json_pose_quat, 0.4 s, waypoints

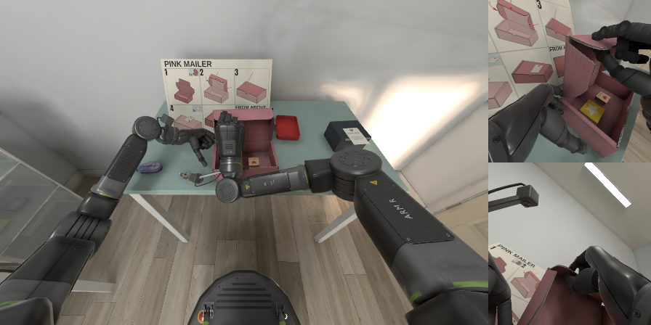R 580 57 966, 100 2 -4, 4 0 100, 0, tips 15 47 122, 16 59 125, 7 45 63, -10 43 56, -22 42 51. L 557 111 832, -32 -63 -71, -89 45 0, 72, tips 15 12 123, 15 -106 123, 6 -43 74, -10 -41 66, -21 -39 60. Base. Head 0 42. Camera 150 1 1270, 64 0 -77, 0 -100 0
{"right": {"position": [0.580, 0.057, 0.966], "rotation": [0.484, 0.504, 0.515, 0.496], "gripper": 0.000, "thumb": [0.015, 0.047, 0.122], "index": [0.016, 0.059, 0.125], "middle": [0.007, 0.045, 0.063], "ring": [-0.010, 0.043, 0.056], "little": [-0.022, 0.042, 0.051]}, "left": {"position": [0.557, 0.111, 0.832], "rotation": [0.327, 0.482, -0.788, 0.200], "gripper": 0.072, "thumb": [0.015, 0.012, 0.123], "index": [0.015, -0.106, 0.123], "middle": [0.006, -0.043, 0.074], "ring": [-0.010, -0.041, 0.066], "little": [-0.021, -0.039, 0.060]}, "base": [0.000, 0.000, 0.000], "head": [0.000, 0.732]}

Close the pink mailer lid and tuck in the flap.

{"right": {"position": [0.579, 0.057, 0.964], "rotation": [0.466, 0.525, 0.536, 0.469], "thumb": [0.016, 0.051, 0.120], "index": [0.017, 0.052, 0.123], "ring": [-0.010, 0.043, 0.055], "little": [-0.021, 0.042, 0.051]}, "left": {"position": [0.558, 0.111, 0.832], "rotation": [0.330, 0.482, -0.786, 0.202], "gripper": 0.073, "index": [0.016, -0.105, 0.124], "middle": [0.006, -0.043, 0.075], "little": [-0.021, -0.038, 0.058]}}
